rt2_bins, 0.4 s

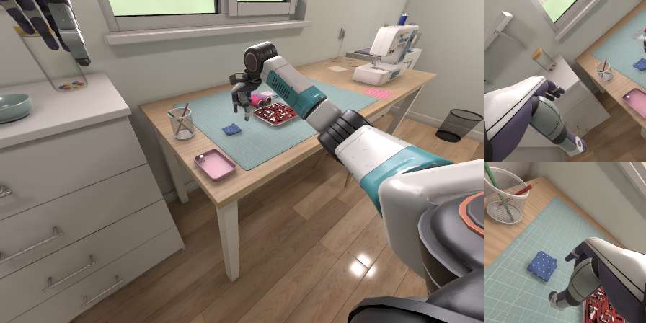R 668 -442 861, -8 1 -100, 99 -14 -8, 42, tips 15 5 122, 15 89 122, 6 36 86, -9 31 79, -18 32 70. L 524 -50 1134, 0 0 -100, -100 0 0, 93, tips 15 10 122, 21 -103 119, 4 -105 123, -13 -106 119, -28 -102 98. Camera 149 -51 1180, 60 -46 -65, -61 -79 0

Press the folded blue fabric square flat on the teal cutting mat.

0 90 126 175 128 120 147 138 128 128 128 128 128 128 128 128 128 128 128 128 128 128 128 129 129 128 128 128 128 0 128 128 128 128 128 128 128 128 128 128 128 128 128 128 128
